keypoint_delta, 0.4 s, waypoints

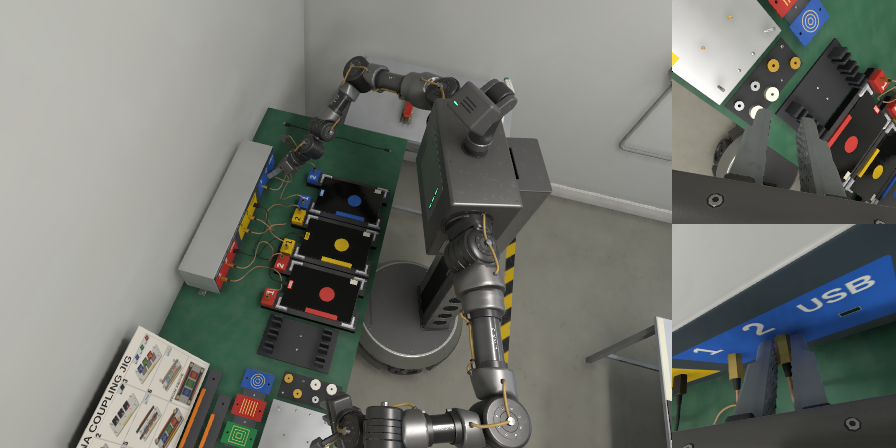R -182 1406 1055, -75 65 -12, 23 42 88, 12. L 35 1189 169, -36 87 33, -23 -42 88, 22. Base. Camera 1475, 4 86 51, 100 -5 0

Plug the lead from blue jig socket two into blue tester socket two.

R499501500500503513494492491 L497501501500500499500500499 B500500500
